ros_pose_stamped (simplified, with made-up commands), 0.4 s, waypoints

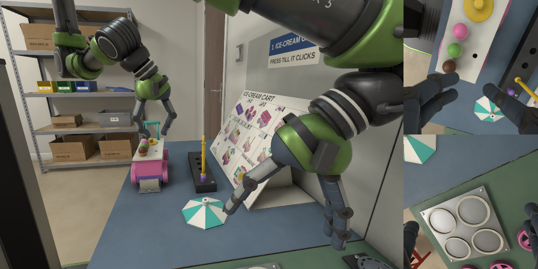R 552 -342 119, -17 5 -98, 93 -33 -17, 126, tips 0 -75 146, 12 74 147, -12 74 147. L 358 -25 172, -1 0 -100, 97 24 -1, 29, tips 0 24 146, 12 -23 146, -12 -23 146. Base. Camera 399 -541 313, 17 94 -29, 99 -17 1
right_pose: {position: {x: 0.5516, y: -0.3419, z: 0.1194}, orientation: {x: -0.814, y: -0.574, z: 0.055, w: 0.069}}
right_gripper: {position: 0.1261}
right_thumb: {thumb_x: 0.0000, thumb_y: -0.0749, thumb_z: 0.1456}
right_index: {index_x: 0.0115, index_y: 0.0736, index_z: 0.1467}
right_middle: {middle_x: -0.0115, middle_y: 0.0736, middle_z: 0.1467}
left_pose: {position: {x: 0.3579, y: -0.0251, z: 0.1717}, orientation: {x: -0.617, y: -0.787, z: 0.004, w: 0.006}}
left_gripper: {position: 0.0294}
left_thumb: {thumb_x: 0.0000, thumb_y: 0.0237, thumb_z: 0.1455}
left_index: {index_x: 0.0115, index_y: -0.0226, index_z: 0.1464}
left_middle: {middle_x: -0.0115, middle_y: -0.0229, middle_z: 0.1462}
base: {forward: 0.0000, left: 0.0000, turn_left: 0.000}

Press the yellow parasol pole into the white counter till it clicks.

right_pose: {position: {x: 0.5525, y: -0.3425, z: 0.1186}, orientation: {x: -0.815, y: -0.573, z: 0.055, w: 0.068}}
left_pose: {position: {x: 0.4992, y: -0.0311, z: 0.1862}, orientation: {x: -0.641, y: -0.766, z: -0.038, w: -0.031}}
left_gripper: {position: 0.0287}
left_thumb: {thumb_x: 0.0000, thumb_y: 0.0233, thumb_z: 0.1451}
left_index: {index_x: 0.0115, index_y: -0.0227, index_z: 0.1463}
left_middle: {middle_x: -0.0115, middle_y: -0.0224, middle_z: 0.1461}
base: {forward: 0.0000, left: -0.0002, turn_left: 0.000}
